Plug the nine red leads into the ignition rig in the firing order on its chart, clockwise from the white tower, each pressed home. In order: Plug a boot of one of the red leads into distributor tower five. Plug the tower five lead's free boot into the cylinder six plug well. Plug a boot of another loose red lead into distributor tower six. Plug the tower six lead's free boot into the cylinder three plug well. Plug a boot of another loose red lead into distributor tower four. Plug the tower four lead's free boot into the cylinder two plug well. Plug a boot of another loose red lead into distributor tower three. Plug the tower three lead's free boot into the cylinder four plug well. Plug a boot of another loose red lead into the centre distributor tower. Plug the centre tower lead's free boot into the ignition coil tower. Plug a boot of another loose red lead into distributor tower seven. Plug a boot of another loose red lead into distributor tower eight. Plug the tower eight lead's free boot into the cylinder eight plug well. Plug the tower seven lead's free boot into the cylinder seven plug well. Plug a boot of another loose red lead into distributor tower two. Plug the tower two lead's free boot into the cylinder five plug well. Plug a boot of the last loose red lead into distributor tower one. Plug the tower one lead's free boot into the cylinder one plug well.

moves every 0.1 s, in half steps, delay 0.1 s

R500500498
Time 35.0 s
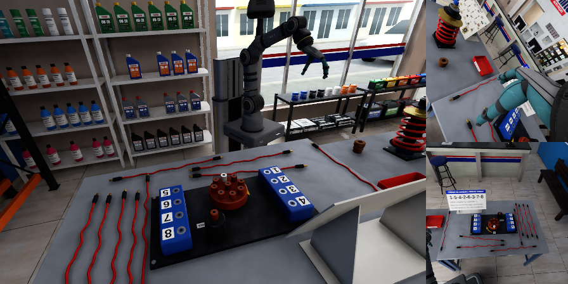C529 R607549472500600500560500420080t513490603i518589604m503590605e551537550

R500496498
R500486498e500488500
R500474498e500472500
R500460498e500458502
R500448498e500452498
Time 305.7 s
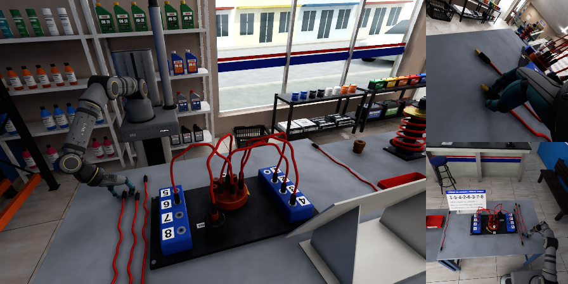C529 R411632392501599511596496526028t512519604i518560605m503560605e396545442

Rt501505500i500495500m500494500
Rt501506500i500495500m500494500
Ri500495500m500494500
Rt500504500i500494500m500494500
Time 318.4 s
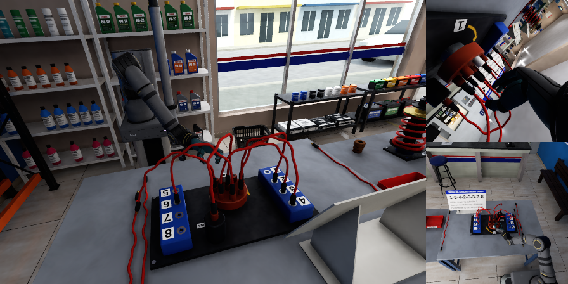C529 R494596389515504401599502515027t513519604i518559605m504560605e418528452

hold
R498498500
R498498500
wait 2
R470508503506500501500
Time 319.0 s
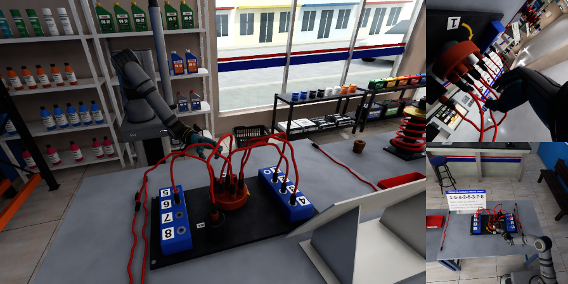C529 R494594390515504401599501515027t513519604i518559605m504560605e418526453

R439520505512500501500
R407528504522500504500
R396530499532498505500e437470509
R394530492540498506500
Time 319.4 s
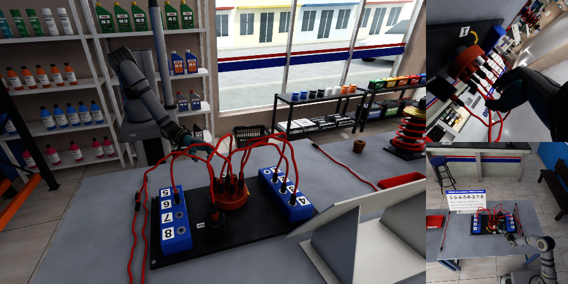C529 R485597391515511402599502515027t513519604i518559605m504560605e413523454

R399526485542498507500
R412522480544498507500
R420518477544496507500
R428516476544498507500
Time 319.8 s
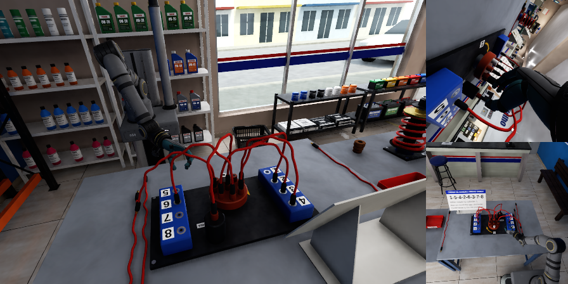C529 R467603389516536408598501517027t513519604i518559605m504560605e401518457

R432514475543498509500
R438514475544498507500
R441514473544498507500
R444514476542498507500
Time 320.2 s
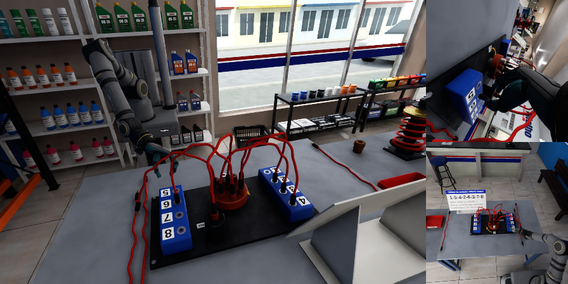C529 R454607385515561422598501520027t513519604i518559605m504560605e390518458

R450516478543498509500
R456518483543498509500
R457518485545498509500
R459520487546498507500
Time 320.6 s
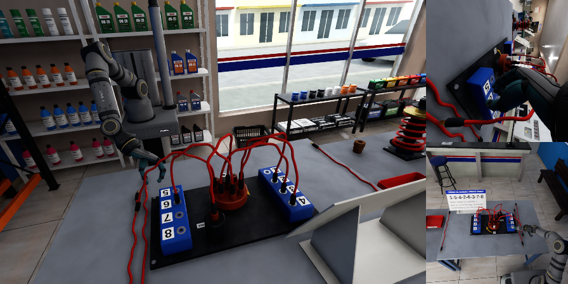C529 R444610382513580441598500521027t513519604i518559605m504560605e392519456

R461520488546498507500
R463520488544498507500
R465520486543498509500
R467522486543498509500
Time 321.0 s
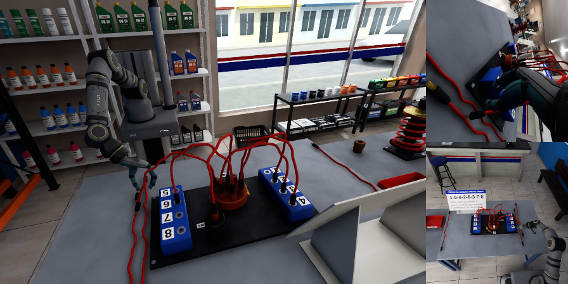C529 R437614380509594466597498523027t513519604i518559605m504560605e398526451

R469522489544498507500
R471522489540498506500
R473520491538498506500
R479518492532500505500
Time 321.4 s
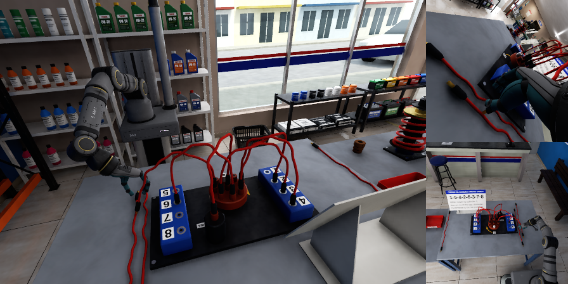C529 R431619379505600494597497523027t513519604i518559605m504560605e401540444

R483514494526500505500
R490508497
R496504500506498501500
hold
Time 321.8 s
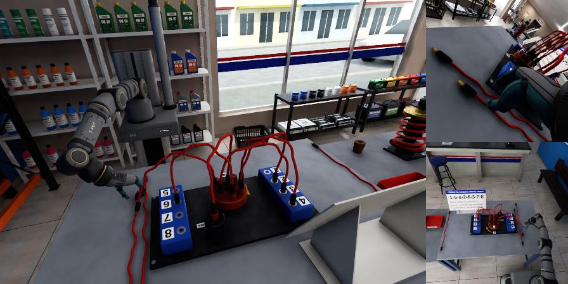C529 R427622378501599511597496523027t513519604i518559605m504560605e401558440

hold
hold
hold
hold
R494510517
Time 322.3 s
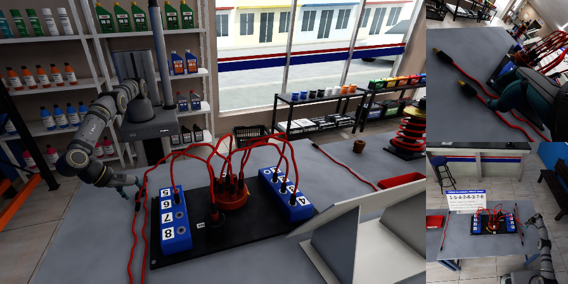C529 R427622378502599512597496524027t513519604i518559605m504560605e401560440

R488522537
R484534551498502500500
R487540549
R492540535
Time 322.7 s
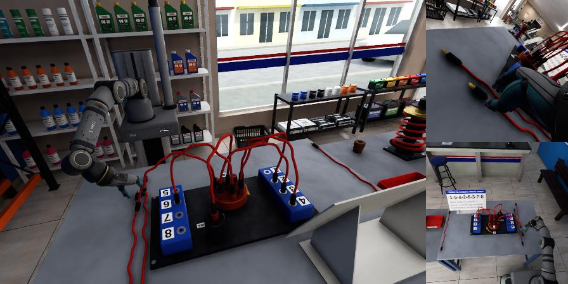C529 R426627385502599511597496523027t513519604i518559605m504560605e400550441

R496536522
R497522510
R498510504
hold
